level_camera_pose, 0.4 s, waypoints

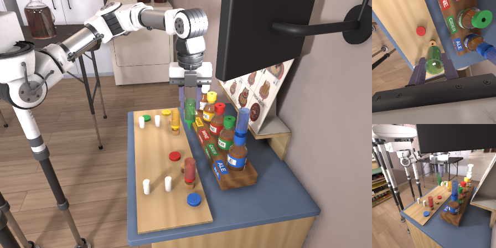R 15 366 647, 1 100 0, 100 -1 1, 33. Base. Camera 606, 0 56 83, 100 -1 0
R504591412501600500600499501033 B500500500

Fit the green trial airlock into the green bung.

R518578425500600500600500493029
